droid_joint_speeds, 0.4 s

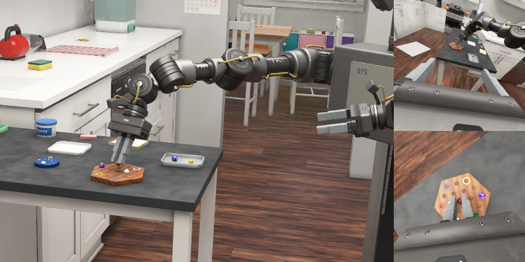R joints 95 11 -136 15 -41 42 -71, 834 -347 871, 48 13 -87, 25 -97 0, 12. L joints 61 43 -42 137 -51 -28 -75, 507 74 1020, 58 -79 -22, -80 -60 4, 110. Torso joints 594. Camera 1852 1031 1426, -66 -70 -26, -73 68 5

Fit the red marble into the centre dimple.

[-0.07, 0.01, 0.00, -0.01, 0.07, -0.03, 0.03, 0.92, 0.00, 0.00, 0.00, 0.00, 0.00, 0.00, 0.00, 0.00, 0.000]
